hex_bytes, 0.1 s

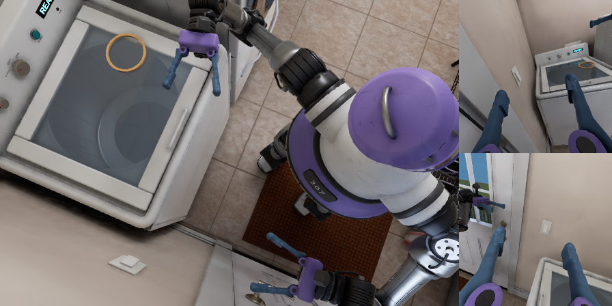R -84 718 260, -16 7 -99, -98 7 16, 100. L 78 771 -129, -94 11 33, 33 -1 94, 100. Camera 2039, 0 99 15, 100 0 0

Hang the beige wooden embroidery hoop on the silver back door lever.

7BD84A7DD7A97EA802000800800800800800800000
